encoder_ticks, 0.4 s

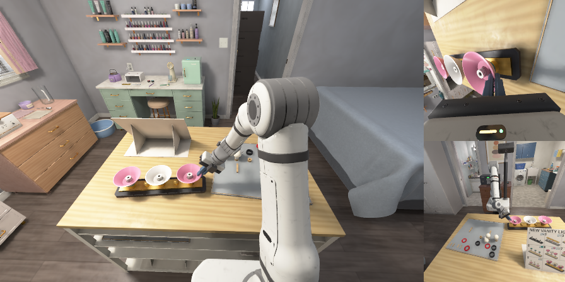R joints -12 26 120 58 44 -35, 491 224 918, -3 60 -80, -1 -80 -60, 2. Torso joints 471. Base. Camera 9 153 1514, 78 2 -63, 3 -100 0
1915,2345,3415,2709,2549,1646,2,471,0,0,2048

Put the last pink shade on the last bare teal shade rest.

1915,2345,3415,2709,2549,1646,20,471,0,0,2048
